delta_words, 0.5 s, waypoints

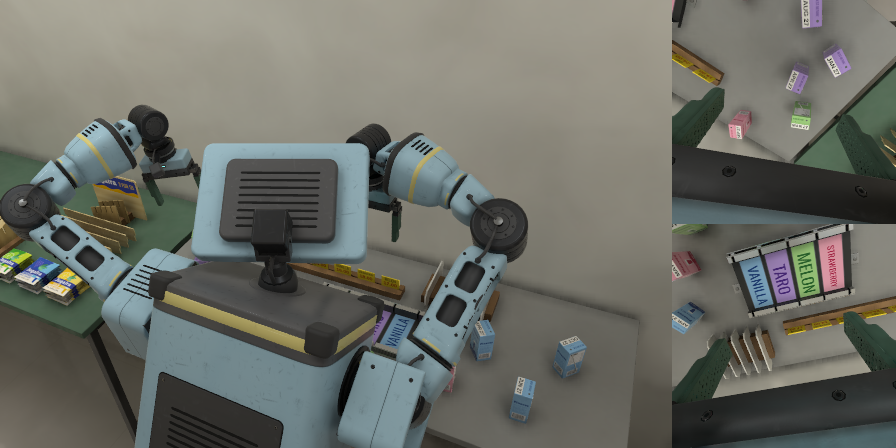R 37 786 1012, 0 100 0, -90 0 44, 110. L -414 793 1174, 16 99 1, -98 16 11, 110. Base. Camera 1104, -3 61 80, 100 5 0

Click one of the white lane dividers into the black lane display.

R right 0 L left 17 down 25 near 19 tipnear 4 ccw 4 tipright 7 B500500500
